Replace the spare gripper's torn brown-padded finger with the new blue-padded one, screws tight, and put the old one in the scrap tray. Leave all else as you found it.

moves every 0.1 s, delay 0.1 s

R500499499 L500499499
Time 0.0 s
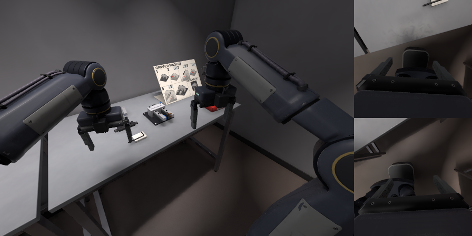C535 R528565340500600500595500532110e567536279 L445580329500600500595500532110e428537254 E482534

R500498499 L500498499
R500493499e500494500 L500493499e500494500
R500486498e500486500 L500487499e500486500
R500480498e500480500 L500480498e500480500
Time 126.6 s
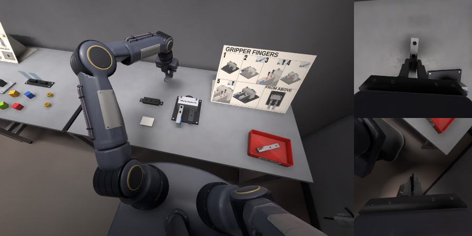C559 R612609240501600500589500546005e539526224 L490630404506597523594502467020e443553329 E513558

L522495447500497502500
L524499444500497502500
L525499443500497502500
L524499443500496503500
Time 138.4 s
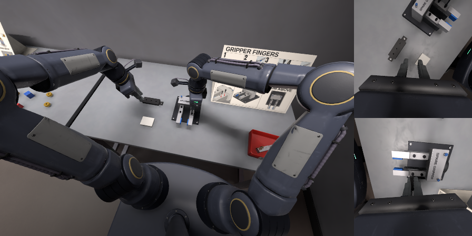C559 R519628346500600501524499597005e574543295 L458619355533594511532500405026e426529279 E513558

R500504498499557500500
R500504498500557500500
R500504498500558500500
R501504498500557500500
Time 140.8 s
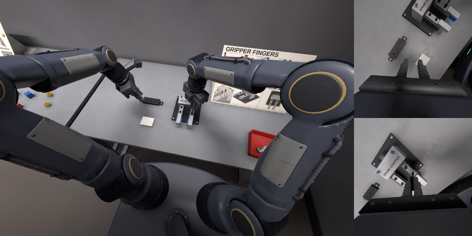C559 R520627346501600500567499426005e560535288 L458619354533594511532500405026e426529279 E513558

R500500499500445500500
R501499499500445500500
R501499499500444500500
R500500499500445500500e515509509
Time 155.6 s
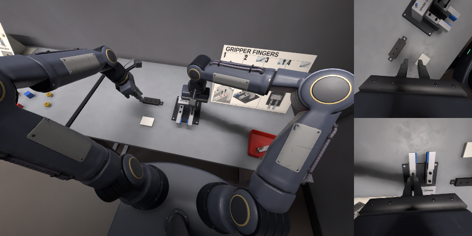C559 R519629345500600501407500536005e581551301 L458619354533594511532500405026e426529279 E513558

R500501499500558500500e491489494
R500501499500558500500
R500501499500557501500
R500501499500557501500
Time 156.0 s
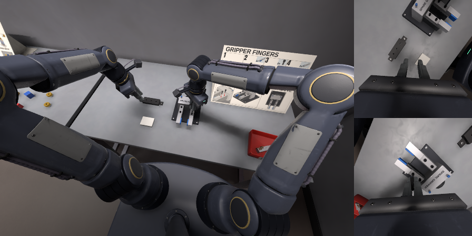C559 R519629346500600500464500593005e577547298 L458619354533594511532500405026e426529279 E513558

R500501499500557500500
R500501499500558500500
R500501499500558500500
R500501499500557500500
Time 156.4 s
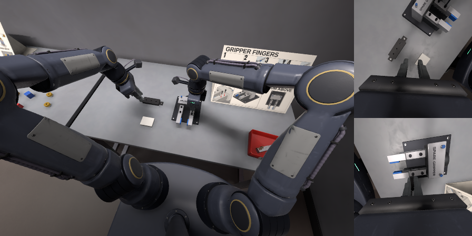C559 R519629346500600500534500594005e573543296 L458619354533594511532500405026e426529279 E513558

R500501499500558500500e489494495
R500501499500558500500
R501501499501558501500
R501501499501558500500
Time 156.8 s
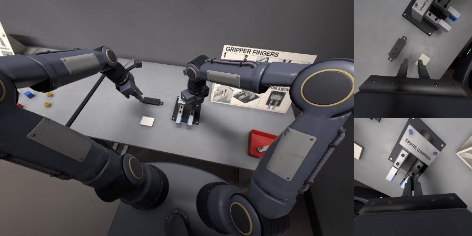C559 R519629346501600500592499540005e568540293 L458619354533594511532500405026e426529279 E513558

R501501499500557500500
R501501499500558500500
R501501499500558500500
R501501499500557500500
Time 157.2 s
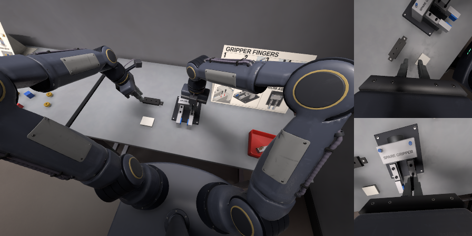C559 R519629346500600500591500459005e563537290 L458619354533594511532500405026e426529279 E513558

R501501499500558500500
R501501498500557500500
R501501498500558499500e487496495
R501501498500558499500
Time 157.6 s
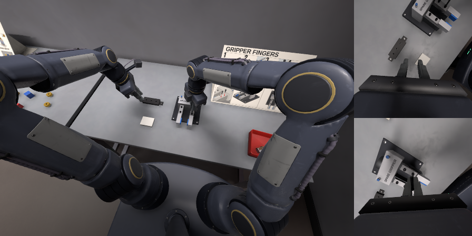C559 R519629346500600500522500403005e555534286 L458619354533594511532500405026e426529279 E513558

R501500498500553500500
R501497498500535500500
R501493498500511500500
R501493498500480500500
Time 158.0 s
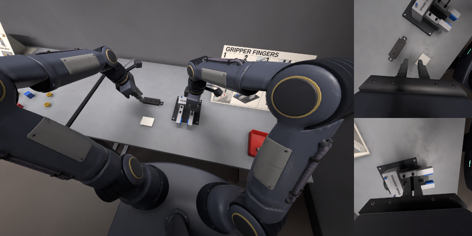C559 R520629345500600500463500407005e552533284 L458620354533594511532500405026e426529279 E513558

R501496499500458500500
R501499500500447500500
R501499500500444500500
R501499499500444500500
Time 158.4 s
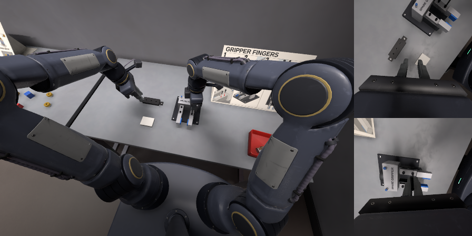C559 R520628345500600500512499401005e555534285 L458619354533594511532500405026e426529279 E513558

R500499499500444500500
R500500499500445500500
R500500499500444500500
R501500499500445500500e516508508
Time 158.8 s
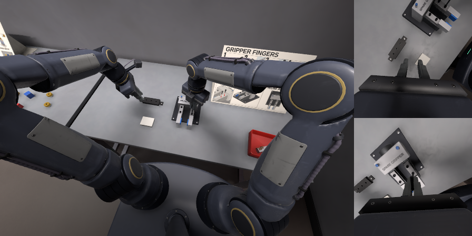C559 R519628346501600500581499442005e561536288 L458619354533594511532500405026e426529279 E513558

R501499499500445500500
R501499499500444500500
R500499498500444500500
R500500498499445500500
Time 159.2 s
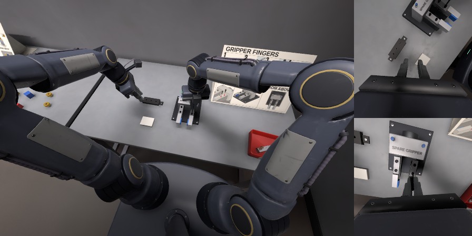C559 R520627346501600501598499519005e567538291 L458619354533594511532500405026e426529279 E513558

R500500499499445500500
R500500499500443500500
R500499499501445500500
R501499498500445500500
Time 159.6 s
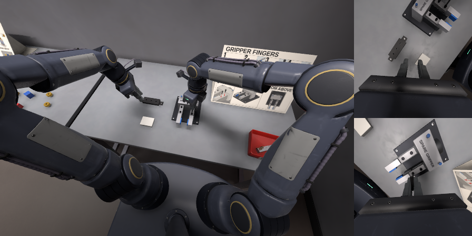C559 R519627345500600500545500589005e573542294 L458619354533594511532500405026e426529278 E513558

R501500498500444500500e514512510
R500500499500445501500
R500499499500445500500
R500499499500444500500
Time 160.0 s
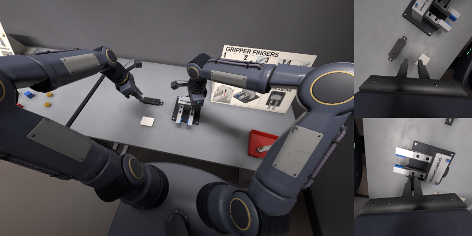C559 R519628345499600500466500594005e578547298 L458619354533594511532500405026e426529279 E513558

R501499499500445500500
R501500499500444500500
R501500498500445500500
R500500498500444500500e511516509
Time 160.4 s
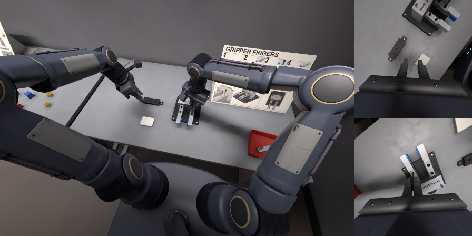C559 R519628345500600500408500540005e582552301 L458619354533594511532500405026e426529279 E513558

R501500499500447500500
R501503499500465501500
R500506499500482501500
R500505498
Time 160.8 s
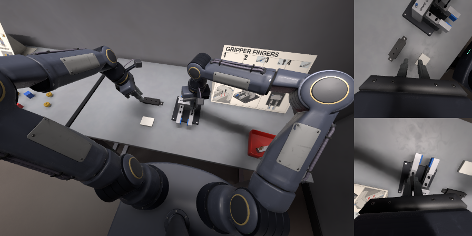C559 R519628345499600500402499479005e585557304 L458619354533594511532500405026e426529278 E513558

R500502498500498500500
R500501498
hold
R500501498499505500500
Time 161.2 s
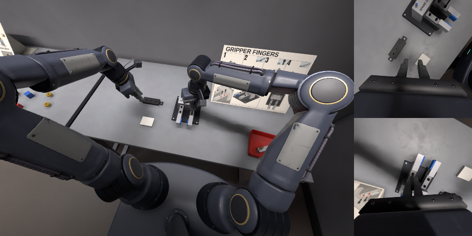C559 R519629345500600500403500475005e585557304 L458619354533594511532500405026e426529278 E513558

R500501498499524500500
R500501498499544500500
R500501498500555500500
R500501498500558500500
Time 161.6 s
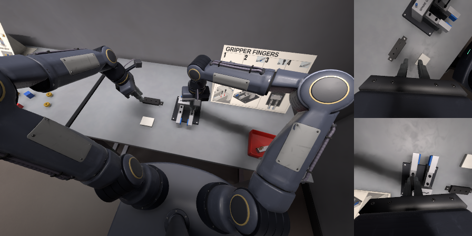C559 R519629345500600500400500506005e583554303 L458619354533594511532500405026e426529278 E513558

R500501498500557500500e492490495
R500501499499557500500
R500501499499557501500
R500501499500558500500
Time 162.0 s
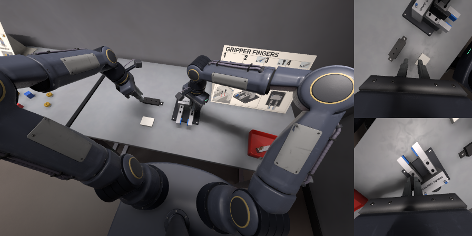C559 R519629345500600500437500578005e580549300 L458619354533594511532500405026e426529279 E513558

R500501499500559500500
R500501499500557500500
R500501499500558500500
R500501499500557500500
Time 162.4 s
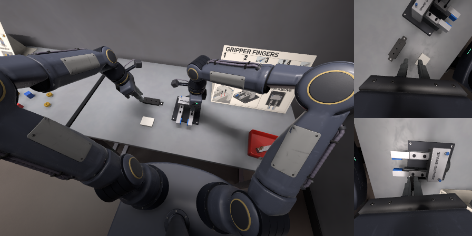C559 R519629346500600500525500597005e573543296 L458620354533594511532500405026e426529279 E513558

R500501499500558500500
R500501499500558500500e489493494
R500501499501558500500
R501501499501558500500
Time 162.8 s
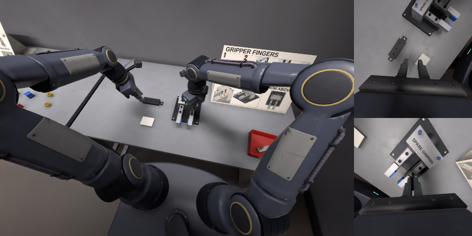C559 R519629346501600500582500557005e569540294 L458619354533594511532500405026e426529279 E513558

R501501499500558500500
R501501499500558500500
R501501499500558500500
R501501499501557500500
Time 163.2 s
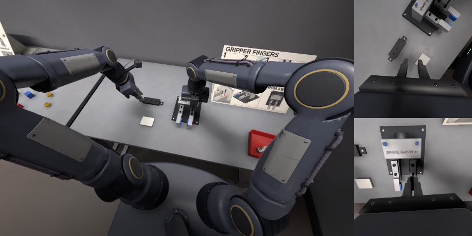C559 R519629346501600500597499477005e564537290 L458619354533594511532500405026e426529279 E513558

R501501499501558500500
R501501499500558500500
R501501499500557500500e488497496
R501501498500557500500
